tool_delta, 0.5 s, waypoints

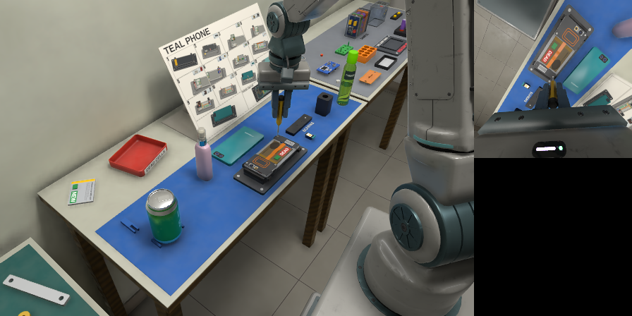R 103 507 735, 0 100 -1, -100 0 -4, 14. Base. Camera 1359, 0 67 75, 100 0 0

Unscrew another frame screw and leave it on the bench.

R500501497500500575486 B500500500
